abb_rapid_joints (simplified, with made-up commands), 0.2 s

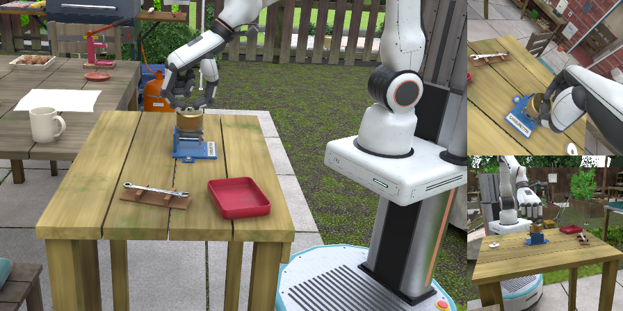R joints 22 2 114 -2 32 -16, 602 -179 109, 0 1 -100, 95 -31 0, 3, tips 24 49 155, 26 84 157, 9 62 105, -14 57 94, -30 56 85. Torso joints 421. Base. Camera 1139 784 477, -53 -75 -40, -83 55 6
MoveAbsJ [21.6,2.2,113.7,-2.2,31.9,-15.9], v10, fine, tool0;
g_MoveTo 2.9;
Set_thumb [23.9,48.8,154.9];
Set_index [25.5,84.3,156.8];
Set_middle [9.0,61.6,105.4];
Set_ring [-14.2,57.2,93.6];
Set_little [-30.1,55.7,84.7];
Set_torso [421.1];
Set_base [0.0,0.0,0.0];

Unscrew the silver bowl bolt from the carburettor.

MoveAbsJ [18.3,1.6,114.2,-20.1,32.8,9.5], v400, fine, tool0;
g_MoveTo 2.5;
Set_thumb [24.0,48.7,154.9];
Set_index [25.2,83.9,156.7];
Set_middle [8.8,62.0,105.1];
Set_ring [-14.2,57.2,93.5];
Set_little [-29.7,55.7,84.9];
